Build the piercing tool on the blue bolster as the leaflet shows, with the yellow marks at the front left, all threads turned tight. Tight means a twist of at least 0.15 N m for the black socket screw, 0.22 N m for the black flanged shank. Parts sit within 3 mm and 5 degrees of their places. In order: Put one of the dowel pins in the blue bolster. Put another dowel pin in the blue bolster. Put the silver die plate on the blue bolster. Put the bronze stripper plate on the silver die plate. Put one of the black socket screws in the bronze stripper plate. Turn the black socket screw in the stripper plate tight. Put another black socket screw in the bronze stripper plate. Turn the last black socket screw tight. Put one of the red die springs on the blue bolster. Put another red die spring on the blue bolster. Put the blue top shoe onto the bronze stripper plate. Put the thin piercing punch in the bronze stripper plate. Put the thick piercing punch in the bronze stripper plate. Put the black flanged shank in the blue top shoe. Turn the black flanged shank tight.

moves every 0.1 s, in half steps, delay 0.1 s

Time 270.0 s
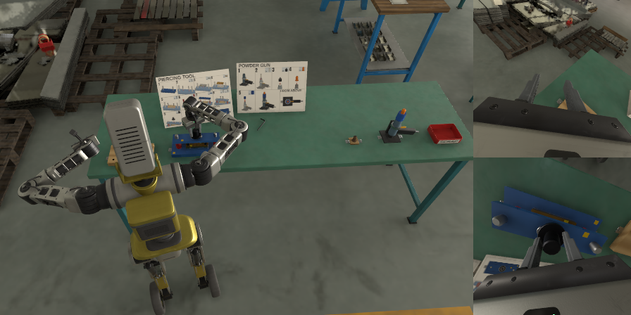C552 R443850560500600500417500445041e501799517 L308823524446553566577500564048e284808442

hold
hold
hold
R500500500500524500500
R500500500500568500500
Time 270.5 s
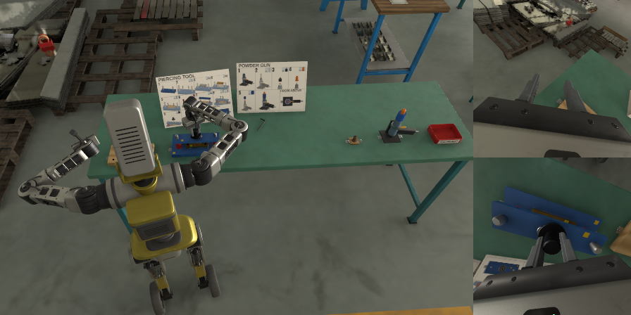C552 R443850560500600500417500445029e501799518 L308823524446553566577500564048e284808442

R500500500502596500500
R500500500502604500500e500498500
R500500500502606500500
R500500500502608500500
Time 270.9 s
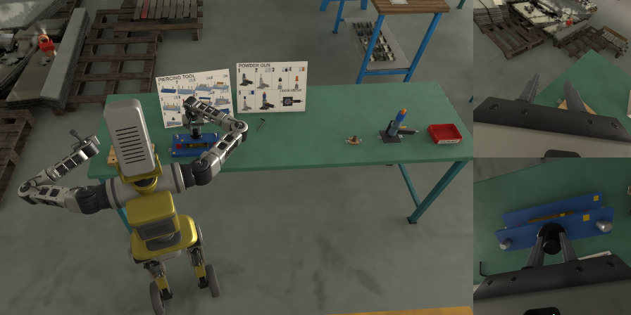C552 R443850560500600500400500504029e501800517 L308822524446553566577500564048e284808442

R500500500502608500500
R500500500502606500500
R500500500502606498500
R500500500502608498500
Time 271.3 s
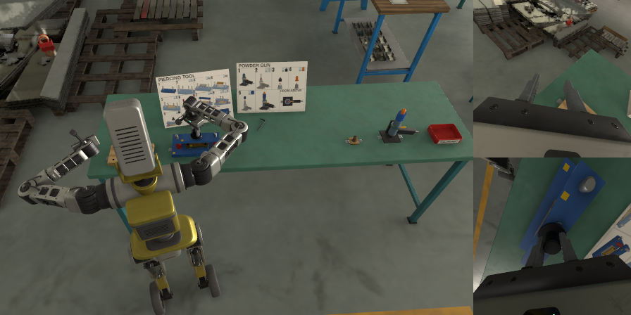C552 R443850560500600500433500574029e501800517 L308823524446553566577500564048e284808442

R500500500502608498500e498498502
R500500500502606500500
R500500500502606500500
R500500500500606500500
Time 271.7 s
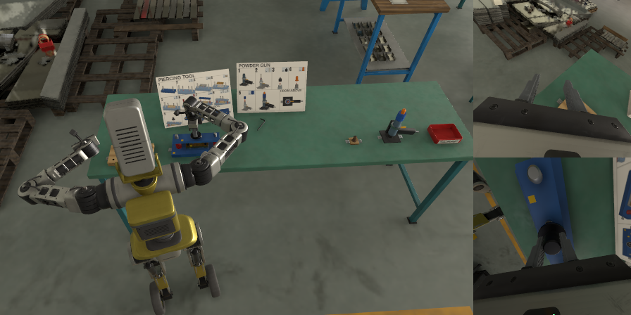C552 R443850560500600500507500600029e501801517 L308823524446553566577500564048e284808442

R500500500500606498500
R500500500502608498500
R500500500502608498500
R500500500500606498500e498498502
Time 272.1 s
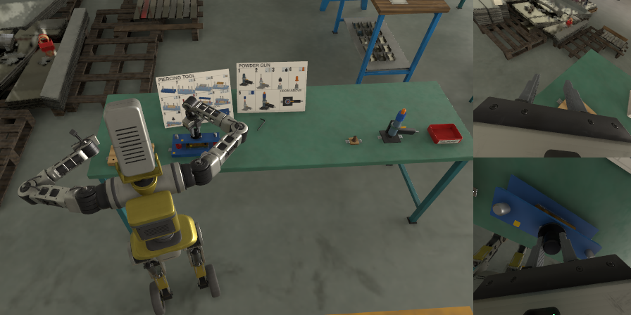C552 R443851560500600500577500564029e501802517 L308823524446553566577500564048e284808442

R500500500500606498500
R500500500500606498500
R500500500500608498500
R500500500500608498500
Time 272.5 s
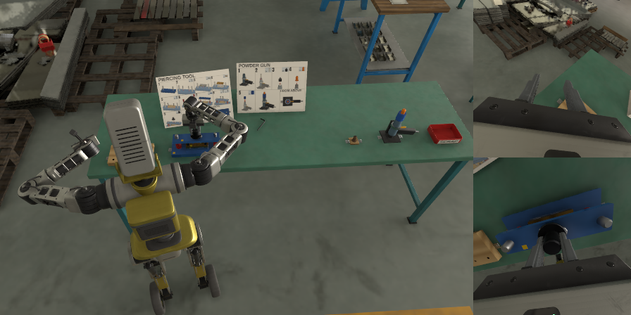C552 R443851560500600499600500490029e501802517 L308823524446553566577500564048e284808442

R500500500500606498500
R500500500500606498500
R500500500500606498500
R500500500500606498500
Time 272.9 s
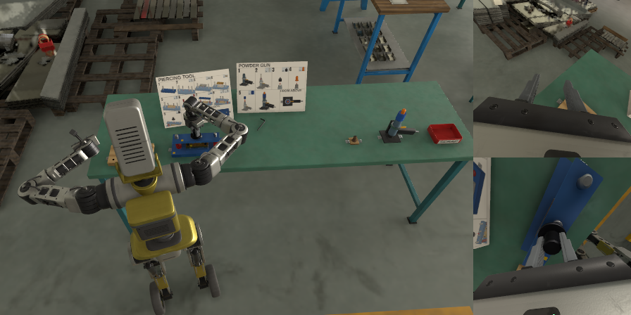C552 R443851560499600500562500422029e501804517 L308823524446553566577500564048e284808442

R500500500500608498500e500500500
R500500500500608498500
R500500500500582498500
R500500500500540498500
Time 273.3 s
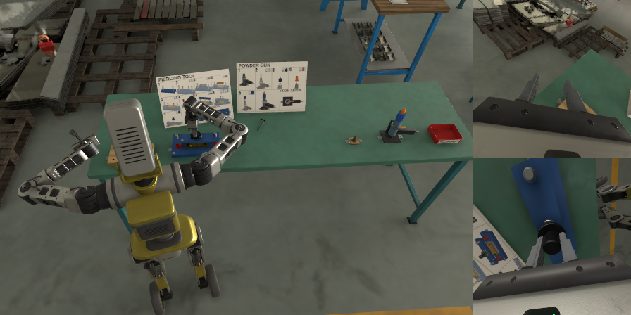C552 R443851560499600500487500401029e500804517 L308823524446553566577500564048e284808442

hold
hold
R500500500500500498511
hold
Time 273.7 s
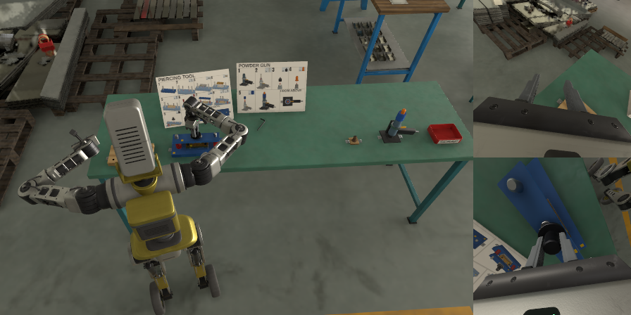C552 R443851560499600500469500405029e500804517 L308823524446553566577500564048e284808442

hold
hold
R500500500500492500500
R500500500500456500500
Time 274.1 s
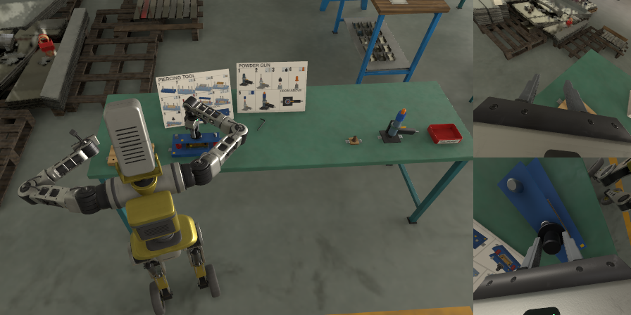C552 R443851560500600500469500405040e500804517 L308823524446553566577500564048e284808442

R500500500500416500500
R500500500498396500500
R500500500498394500500
R500500500500394500500
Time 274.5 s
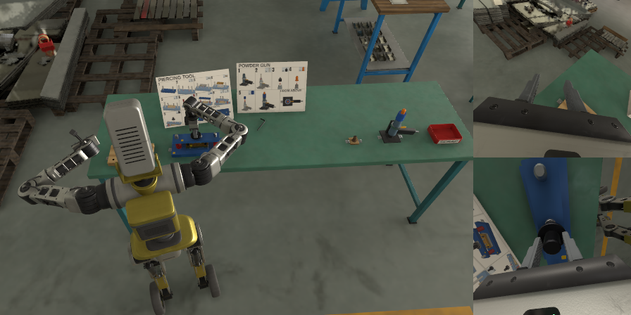C552 R443851560500600500521500402040e500804517 L308823524446553566577500564048e284808442

R500500500500394500500
R500500500500392500500e502490500
R500500500500392500500
R502498500500394500500
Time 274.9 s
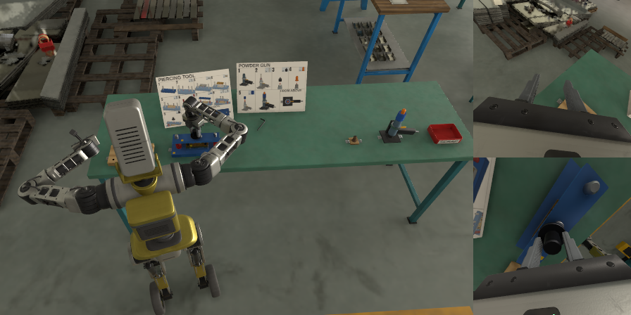C552 R443851560500600500585500447040e500803517 L308822524446553566577500564048e284808442

R500500500500394500500
R500500500500394500500
R500500500500394500500
R500500500500394500500
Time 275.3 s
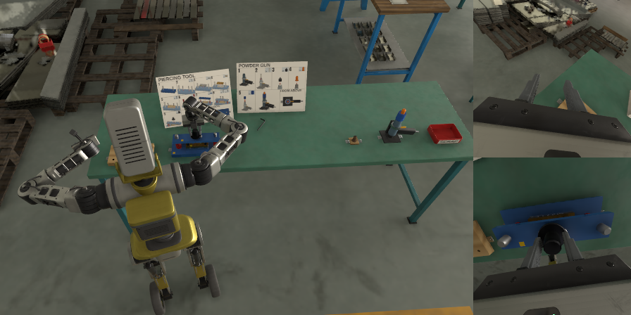C552 R443851560501600500597499524040e500802517 L308823524446553566577500564048e284808442

R500500500498392500500
R500500500498392500500
R500500500500394500500
R500500500500394500500
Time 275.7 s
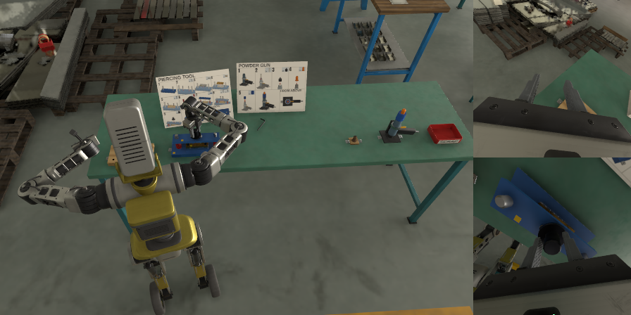C552 R443851560501600500550500587040e500802518 L308823524446553566577500564048e284808442

R500500500500394500500
R500500500500394500500
R500500500500392500500e502490500
R500500500498392500500
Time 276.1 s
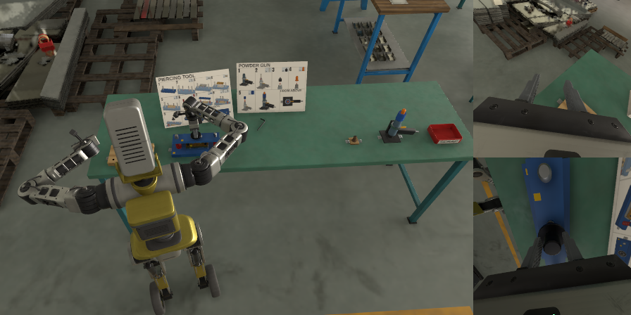C552 R443851560501600501473500596040e501801517 L308823524446553566577500564048e284808442

R500500500498394500500
R500500500500394500500
R500500500500394500500
R500500500500394500500
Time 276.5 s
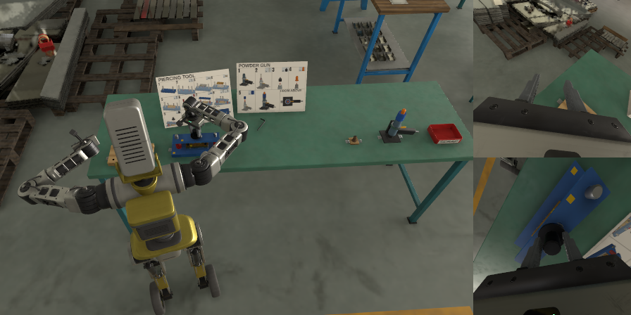C552 R443851560500600500412500547040e501800517 L308823524446553566577500564048e284808442

R500500500500394500500
R500500500500392500500
R500500500500400500500
R500500500500438500500
